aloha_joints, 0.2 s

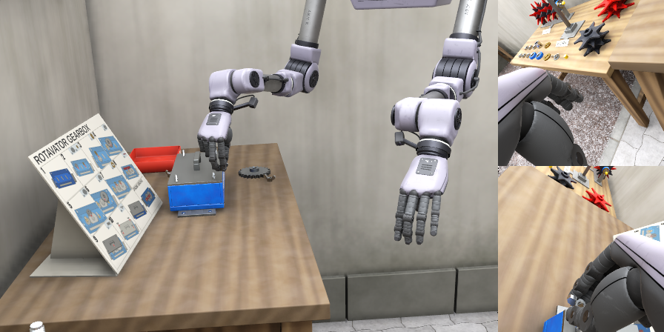R joints 3 10 99 20 -66 -16, 495 -296 945, 0 0 -100, 96 29 0, 6, tips 15 34 124, 21 53 125, 5 57 125, -12 43 56, -28 40 51. L joints 19 -3 71 -4 -53 1, 595 243 916, 0 0 -100, -100 0 0, 96, tips 15 12 123, 26 -105 124, 5 -106 125, -16 -106 122, -40 -102 103. Torso joints 635. Base. Camera 1624 567 1369, -79 -54 -29, -55 83 -5
[0.334, -0.058, 1.231, -0.070, -0.918, 0.024, 1.00, 0.015, 0.012, 0.123, 0.026, -0.105, 0.124, 0.005, -0.106, 0.125, -0.016, -0.106, 0.122, -0.040, -0.102, 0.103, 0.050, 0.170, 1.721, 0.347, -1.149, -0.287, 0.06, 0.015, 0.034, 0.124, 0.021, 0.053, 0.125, 0.005, 0.057, 0.125, -0.012, 0.043, 0.056, -0.028, 0.040, 0.051, 0.635, 0.000, 0.000, 0.000]

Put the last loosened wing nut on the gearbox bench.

[0.334, -0.058, 1.231, -0.070, -0.919, 0.023, 1.00, 0.015, 0.012, 0.123, 0.026, -0.105, 0.124, 0.005, -0.106, 0.125, -0.016, -0.106, 0.122, -0.040, -0.102, 0.103, 0.089, 0.147, 1.665, 0.486, -1.202, -0.573, 0.00, 0.016, 0.045, 0.121, 0.021, 0.048, 0.123, 0.005, 0.051, 0.123, -0.012, 0.042, 0.056, -0.028, 0.040, 0.051, 0.635, 0.000, 0.000, 0.000]
